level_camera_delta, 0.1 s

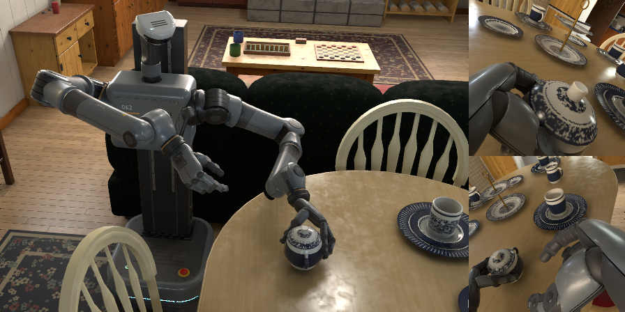R -22 698 997, 76 62 20, 10 19 -98, 28, tips 17 15 124, 26 77 125, 6 44 75, -13 40 67. L 210 862 937, -34 50 -80, -92 0 40, 96, tips 16 13 122, 29 -103 124, 6 -104 124, -17 -97 121. Camera 925, 1 53 85, 100 -2 0

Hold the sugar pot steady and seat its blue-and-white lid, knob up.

R501501500500500500501t500501500i500500500m500500500r500501499 L541500488500489499490t503481505i499511503m500506501r500500500
